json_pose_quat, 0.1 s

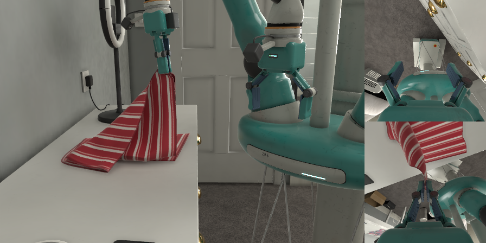R 403 -251 1038, -4 10 -99, -91 -42 -1, 4. L 393 71 972, 0 0 -100, 0 -100 0, 96. Camera 951 409 1127, -65 -71 -26, -73 68 -1
{"right": {"position": [0.403, -0.251, 1.038], "rotation": [0.034, -0.841, 0.538, 0.044], "gripper": 0.004}, "left": {"position": [0.393, 0.071, 0.972], "rotation": [0.001, 1.000, 0.000, -0.001], "gripper": 0.096}}

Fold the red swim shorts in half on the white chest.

{"right": {"position": [0.370, -0.274, 1.005], "rotation": [0.043, -0.806, 0.588, 0.054], "gripper": 0.000}, "left": {"position": [0.394, 0.071, 0.972], "rotation": [0.000, 1.000, 0.000, 0.000]}}
